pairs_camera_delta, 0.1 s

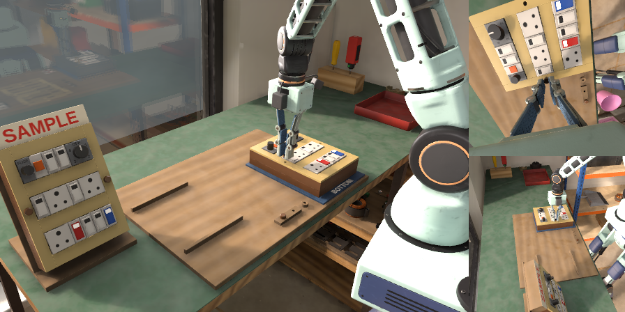R 133 -17 1071, -2 88 48, 71 35 -61, 13. Base. Camera 611, 2 -87 -49

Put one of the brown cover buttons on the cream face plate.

position x=+0 y=+3 z=+2 rotation rx=+0.2 ry=-0.2 rz=+0.0 grip=-5 | base forward=+0 left=+0 turn_left=+0.0
